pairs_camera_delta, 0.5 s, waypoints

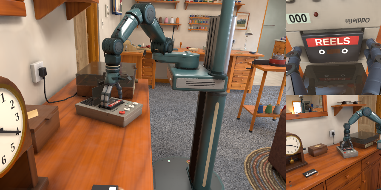R -130 21 899, -5 95 32, -46 27 -85, 105, tips 0 -61 123, 10 59 124, -10 59 124. Camera 1237, 4 -94 -33

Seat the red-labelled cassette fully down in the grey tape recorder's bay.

position x=+0 y=-6 z=-2 grip=-19 thumb thumb_x=+0 thumb_y=+12 thumb_z=+0 index index_x=+0 index_y=-10 index_z=+0 middle middle_x=+0 middle_y=-10 middle_z=+0
